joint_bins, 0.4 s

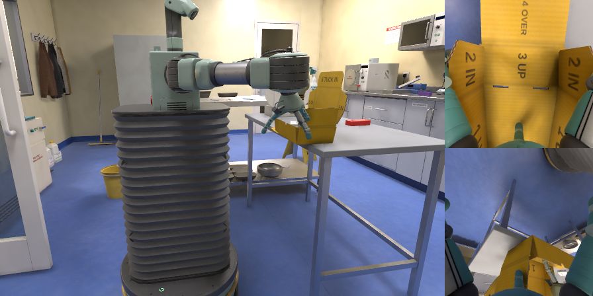R joints 89 52 -85 127 -130 101 129, 442 -203 876, 22 11 -97, -8 99 10, 142, tips 0 -108 128, 95 55 129, -94 54 130. L joints 97 12 -111 68 -120 107 49, 592 137 828, 0 29 -96, 87 47 14, 142, tips 0 109 127, 96 -56 128, -95 -55 129. Torso joints 261. Base. Camera 9 -1133 1071, 17 95 -25, 98 -17 -1

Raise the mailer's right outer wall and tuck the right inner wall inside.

141 121 117 111 124 124 78 255 128 140 137 117 122 136 141 120 139 128 128 128 128 128 128 128 255 128 128 128 128 128 128 128 128 128 128 128 128 128
